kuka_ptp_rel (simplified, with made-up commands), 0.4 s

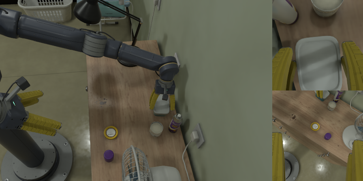R joints 92 44 -55 140 -127 103 15, 451 -100 420, 48 48 -73, 74 -67 5, 110. L joints 73 13 -54 23 -133 96 -104, 822 222 55, 8 -36 -93, -98 -20 0, 83. Camera 750 -390 1093, -6 55 -84, 98 21 7

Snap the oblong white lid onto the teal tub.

R: PTP_REL {A1 0.06, A2 0.10, A3 0.16, A4 0.24, A5 0.10, A6 0.06, A7 0.13}
L: PTP_REL {A1 -0.27, A2 2.51, A3 -0.78, A4 6.69, A5 -0.32, A6 2.16, A7 3.30}
L: GRIP(98.8)
